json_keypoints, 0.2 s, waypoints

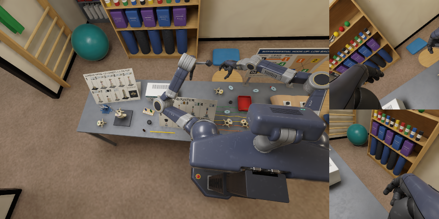R 585 81 312, -17 33 -93, 89 45 0, 41, tips 15 8 125, 15 84 125, 6 44 74, -10 40 66, -22 39 59. L 482 293 483, 0 0 -100, -100 0 0, 96, tips 15 12 123, 21 -106 124, 4 -106 125, -13 -107 122, -28 -104 102. Base. Camera -126 268 1305, 38 17 -91, 12 -98 -14
{"right": {"points": [605.5, 40.9, 423.3, 558.2, 67.2, 311.9, 612.4, 94.6, 312.0], "thumb": [15.1, 8.2, 124.7], "index": [15.1, 83.8, 125.4], "middle": [6.2, 43.8, 73.8], "ring": [-9.5, 40.1, 65.9], "little": [-21.7, 39.5, 59.2]}, "left": {"points": [482.3, 292.8, 603.0, 423.9, 292.6, 483.2, 539.9, 292.6, 482.9], "thumb": [15.0, 12.0, 123.1], "index": [21.1, -105.7, 124.2], "middle": [4.0, -106.2, 125.3], "ring": [-12.5, -106.9, 121.6], "little": [-28.1, -104.4, 102.2]}, "base": [0.0, 0.0, 0.000]}

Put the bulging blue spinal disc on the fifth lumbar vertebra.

{"right": {"points": [577.9, -16.4, 416.6, 545.0, 23.0, 305.2, 595.1, 32.2, 305.3], "thumb": [15.1, 14.9, 124.6], "index": [15.1, 78.1, 125.4], "middle": [6.2, 43.8, 73.9], "ring": [-9.6, 40.0, 65.7], "little": [-21.5, 39.2, 58.4]}, "left": {"points": [481.8, 292.1, 603.3, 423.6, 292.0, 483.4, 539.6, 292.0, 483.2]}, "base": [0.0, 0.2, 0.000]}
